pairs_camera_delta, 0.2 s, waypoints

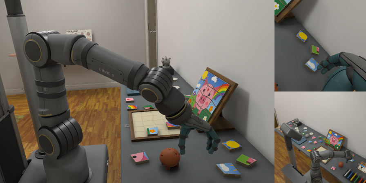R 155 151 550, 5 94 34, 100 -7 6, 59, tips 13 3 105, 20 75 106, 6 75 106. Base. Camera 420, -5 -94 -33

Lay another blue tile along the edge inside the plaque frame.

position x=+0 y=+0 z=+1 rotation rx=-0.1 ry=+0.0 rz=+0.0 grip=+1 thumb thumb_x=+0 thumb_y=+1 thumb_z=+0 index index_x=+0 index_y=+0 index_z=+0 middle middle_x=+0 middle_y=+0 middle_z=+0 | base forward=+0 left=-26 turn_left=+0.0
